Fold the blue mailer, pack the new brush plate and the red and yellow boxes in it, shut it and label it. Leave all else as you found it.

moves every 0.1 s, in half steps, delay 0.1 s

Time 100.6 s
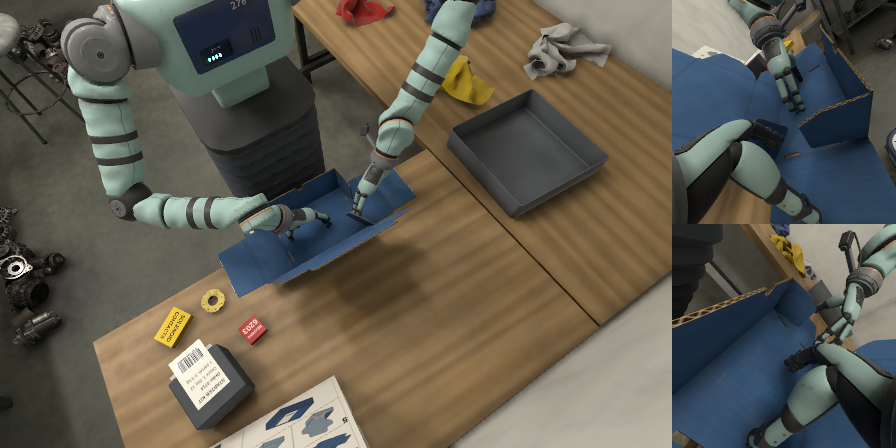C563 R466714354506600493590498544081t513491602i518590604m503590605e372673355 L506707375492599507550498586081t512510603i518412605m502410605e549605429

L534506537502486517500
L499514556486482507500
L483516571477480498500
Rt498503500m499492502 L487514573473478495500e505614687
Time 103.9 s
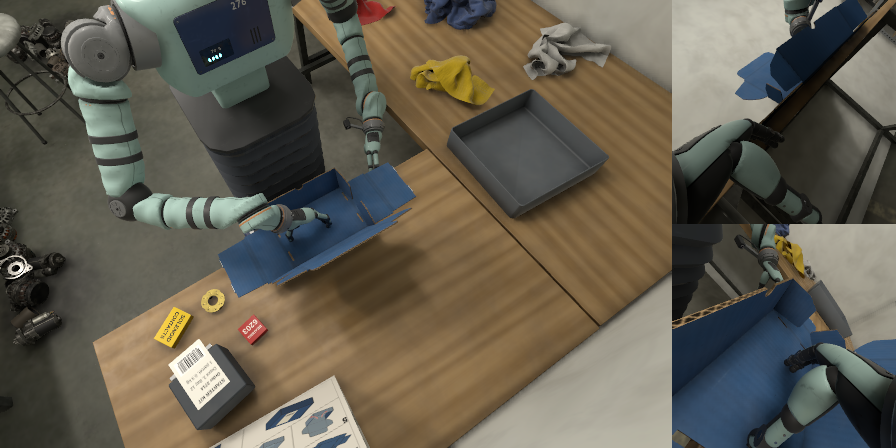C563 R466714354506600493590498543081t513491602i518590604m503590605e372673355 L510731411502581442496558581081t512510603i518412605m503410605e495669514

L523428498510522511500
Rm501493502 L523422493512528512500m499500500
L518422487514528511500
Rt502503500 L509424482515528513500
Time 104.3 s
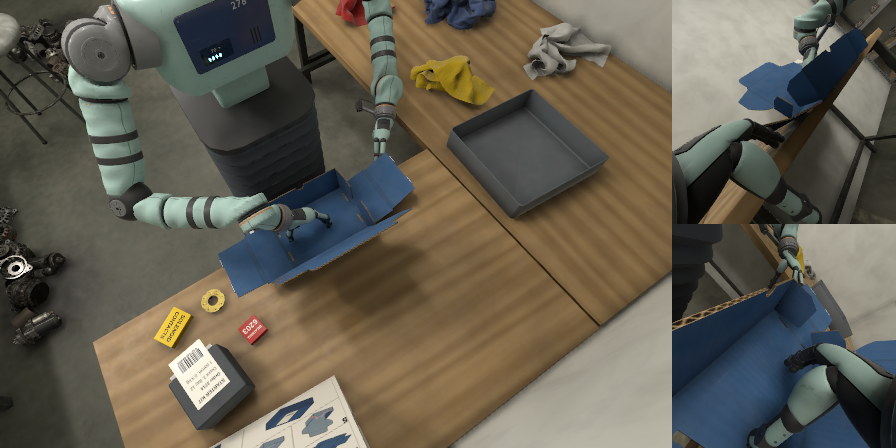C563 R466714354506600493590498543081t513491602i518590604m503589605e372673355 L513715411487585449506552585081t512510603i518412605m503411605e523651514

L500426478517528512500
Rm501493502 L495432471518528509500
L490438467519528506500
L487444464520526504500
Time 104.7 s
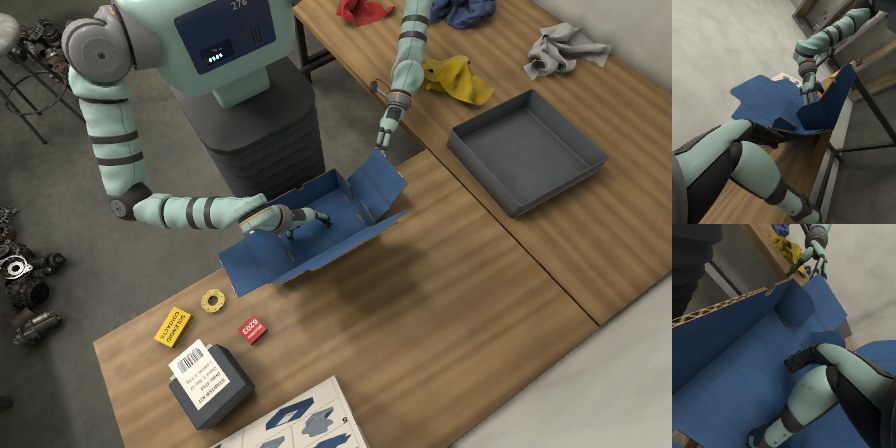C563 R466714354506600493590497543081t513491602i518590604m503590605e372673355 L513700407471589465521541588081t512510603i518412605m503411605e545628498

L484452463520520499500
L483458461518518496500i500497499
L480464459516516492500
L478470460514514488500i500496499
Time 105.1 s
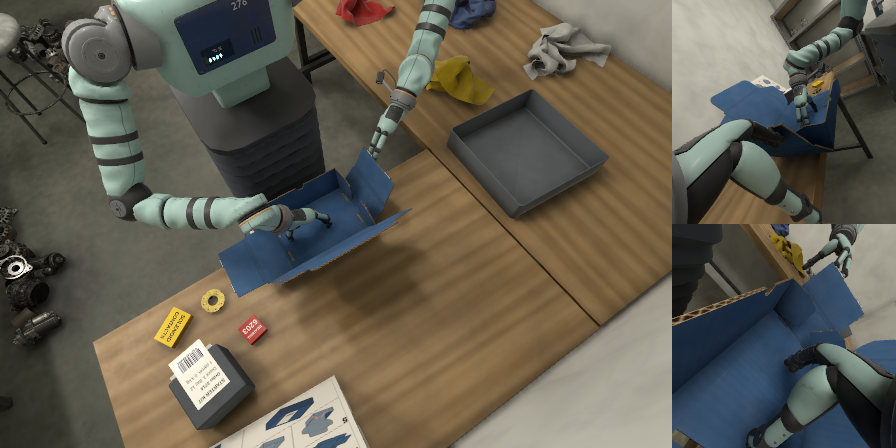C563 R466714354506600493590497543081t513491602i518590604m504590605e372673355 L509691400469593483535528589081t512510603i518413605m503411605e554611478

Rt501504501m501493501 L476472460513512485500
L470472457512512483500i500497499
L467474451513512476500e472396347
L486488476506504486500e480436414
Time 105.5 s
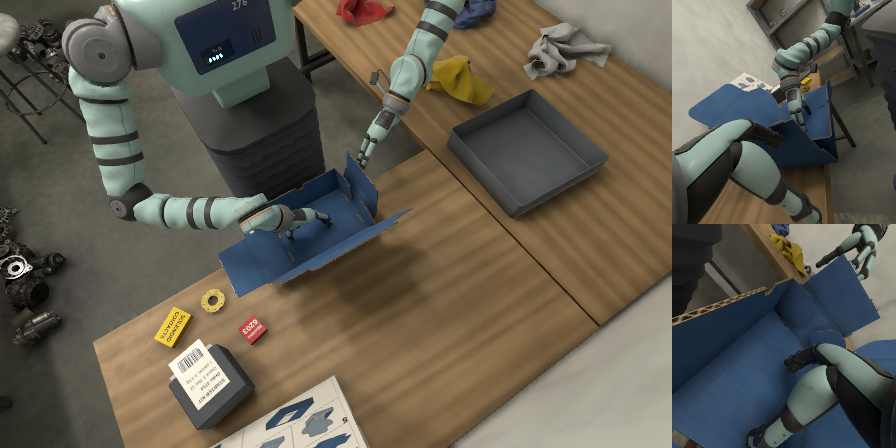C563 R466714354506600493590498543081t513490602i518590604m504589605e372673355 L503685392479598494545515588081t512510603i518411604m503411605e553591450

Rm500494502 L513506514496496506500e511532550
L525518537489492519500
L529522541488490517500
L528518535489490514500i501499500
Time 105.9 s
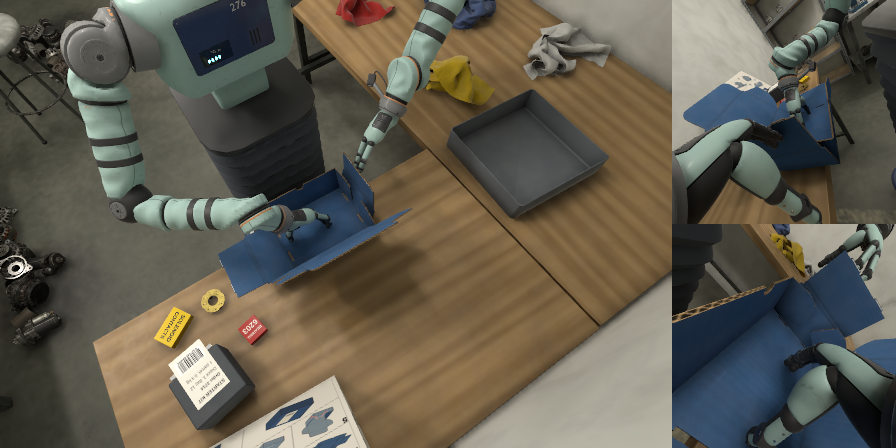C563 R466714354505600493590498543081t514492602i518590604m504590605e372673355 L505687395475596490542520589081t512510603i517409604m503410605e555604468

L522524531488490512500
Rm500494503 L519532535485486510500i501500500
L519540535481482507500
L519546533479480503500i501500500
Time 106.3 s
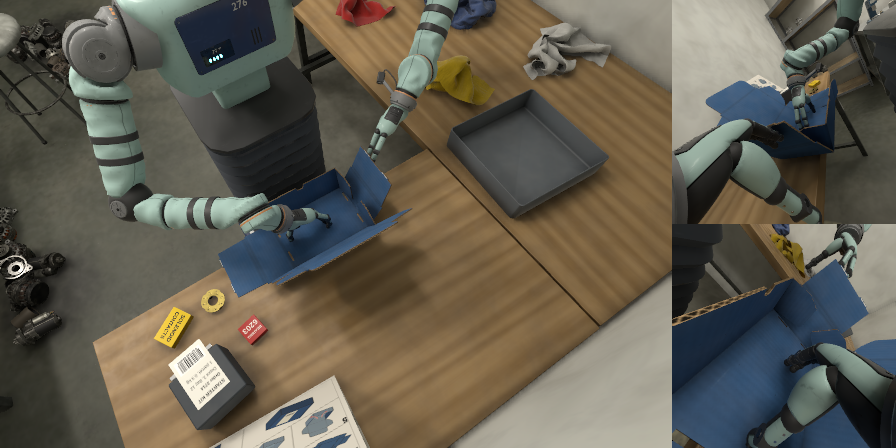C563 R466714354506600493590498543081t514491602i518590604m504589605e372673355 L511693402468592478532532589081t512510603i518410604m503410605e550622491

R496514497t501503500 L516552532479476499500i499500500
R496500497 L514554529482476495500
R493488495502504504500t501502500 L499544530488484493500
R481482485507512505500t499498501 L462518536498502487500
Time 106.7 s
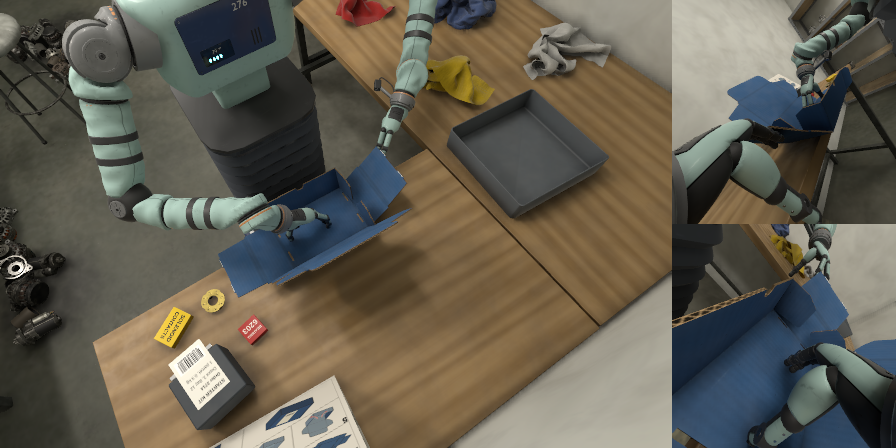C563 R466713354505600493590498543081t514494602i518590604m503586607e372673354 L515705409474588461518545588081t512510603i517411604m503410605e536639508

R468484476513518505500t499496501m500502499 L434490528507516483500i501500500
R459488471516520505500m500505498 L429472490510522484500
R457490467519522506500m500505498 L435464458509524487500
R458492465519522506500e467488501 L450462440509522487500e571450372
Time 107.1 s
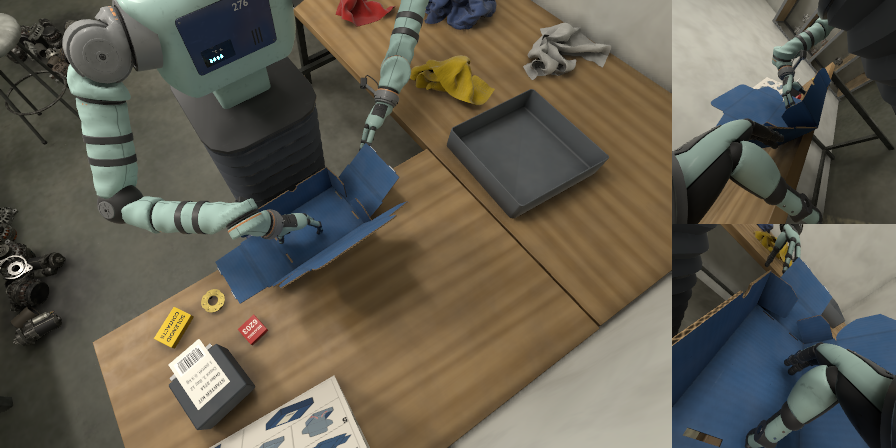C563 R459710349501600503595498530081t513490603i518590604m503587606e365670352 L502703411480592467533538586081t512510603i518411604m503411605e546630497

R456492466518522505500m500502499 L461462430511518486500e556460368
R449490465518524505500 L466466421511520486500m501500500
R441490462519526506500t500499500 L473474413511522486500
R437488457521526506500 L480482405510522484500
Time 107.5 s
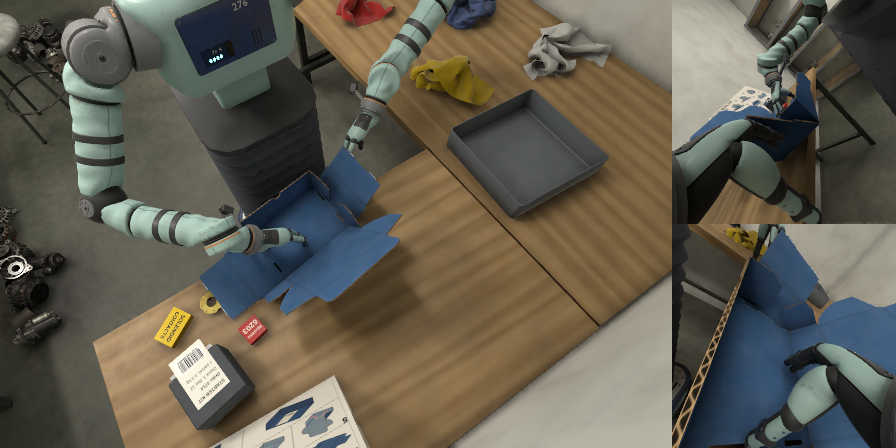C563 R448709341499598518599499512081t513490603i518590604m503590605e356666352 L494696395486596476550528582081t512510603i518411604m503411605e555622465

R434490452521526506500 L486494398510522484500
R433494446521526507500 L484508399510524484500
R438496437521524507500 L478520404509524482500
R460502428519524506500 L470528421509522482500
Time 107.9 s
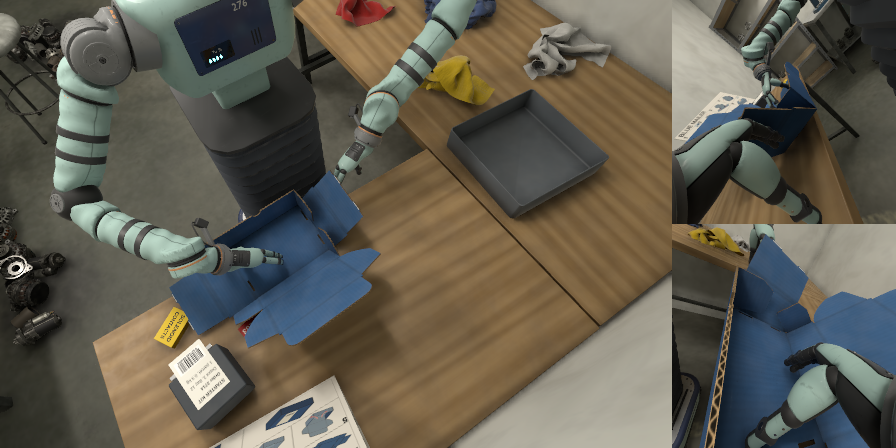C563 R434707330500594534600503492081t513489603i518590604m503590605e347660350 L490697373494599486566514573081t512510603i518411604m504411605e550611430

R492510424519524506500 L465534442508518485500m499499500
R525512446516520505500 L468534462505512491500
R552510479508514503500 L477530480504508494500
R547504499503506501500 L486528494503506496500
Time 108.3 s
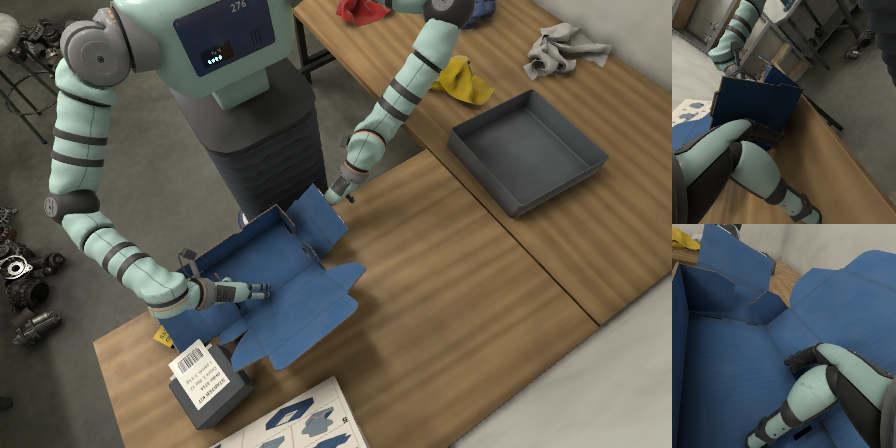C563 R434710316503588547597509477081t513489603i518590604m503589605e356660345 L483706361502600491576504565081t512510603i518411604m503410605e538611412

L491528500
R504498503498500501500 L491526500499502498500
R499498503 L491526500
L494524501m501500500
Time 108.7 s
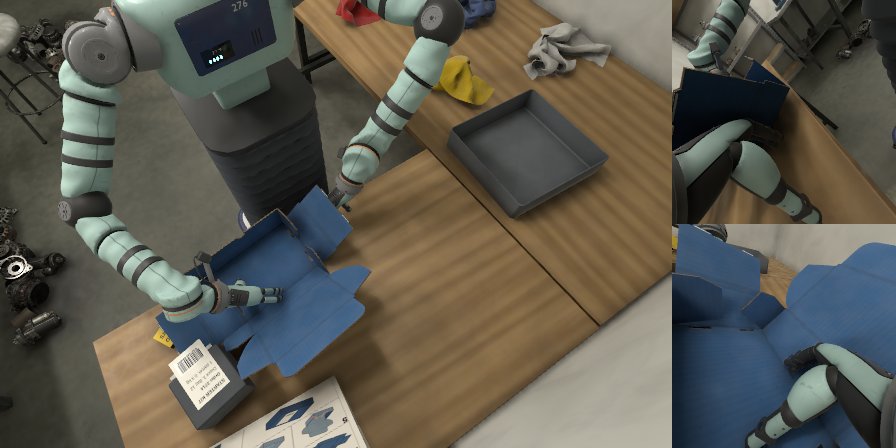C563 R439710316503588547596510475081t513489603i518590604m504589605e358660345 L481712360504600492578502563081t512510603i518411604m503410605e535616410

L498520501
L501512502
Lt501500500
Lm500500501
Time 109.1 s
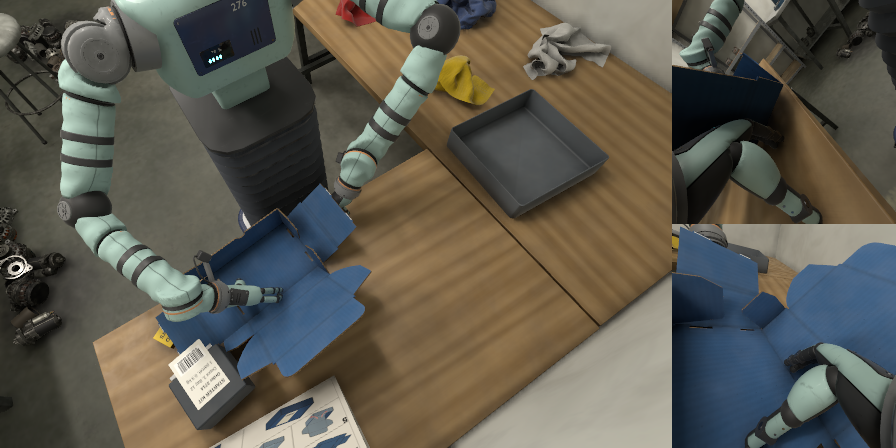C563 R439710317503588547596510475081t513489603i518590604m503590605e358660345 L481715360504600491577503563081t512511603i518411604m503410605e535619410

Lt501499500
hold
Lt502499501
hold
Lt502498501
hold
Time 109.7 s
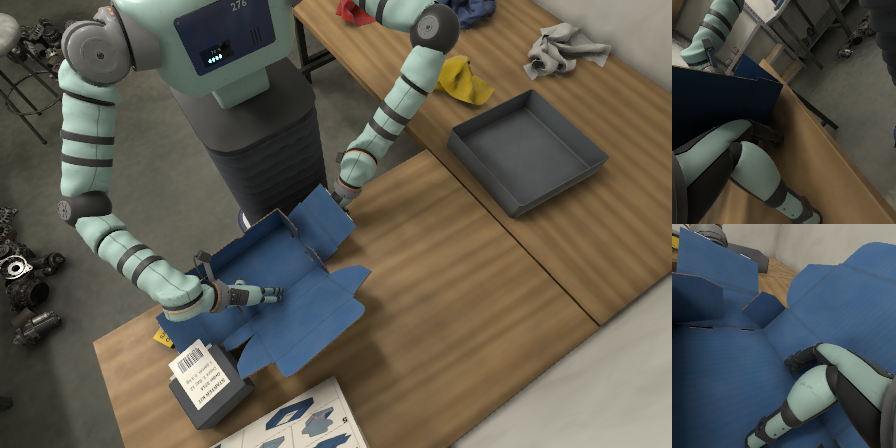C563 R439710317503588547596510475081t513489603i518590604m503590605e358660345 L481715360503600491578503563081t512511603i518411604m503410605e535619410

Lm500500502e497512499
Lt502498501e505520511
Le509532518
Le509540522
